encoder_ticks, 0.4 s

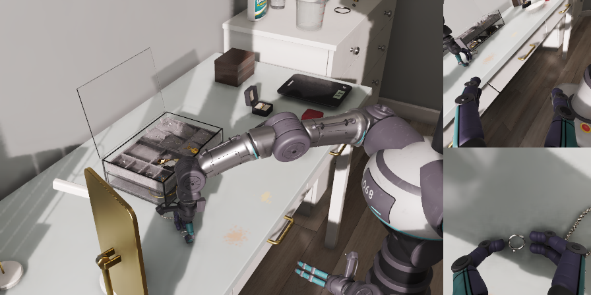R joints 104 -9 -15 37 19 -61 80, 494 -151 -2, 13 1 -99, 13 -99 1, 26, tips 0 -19 84, 8 19 85, -8 18 84. L joints 130 57 23 132 23 -19 -67, 260 80 53, 10 -89 -45, -89 11 -44, 83, tips 0 50 96, 8 -49 97, -8 -49 97. Torso joints 171. Camera 608 676 809, -20 -80 -56, -97 25 -1
3233,1946,1876,2469,2264,1354,2958,26,0,-19,84,8,19,85,-8,18,84,3529,2696,2310,3550,2304,1829,1290,83,0,50,96,8,-49,97,-8,-49,97,171

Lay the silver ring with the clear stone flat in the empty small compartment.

3229,1946,1877,2467,2264,1354,2959,15,0,-14,84,8,11,85,-8,13,85,3529,2696,2311,3550,2305,1828,1290,83,0,50,96,8,-49,97,-8,-49,97,171
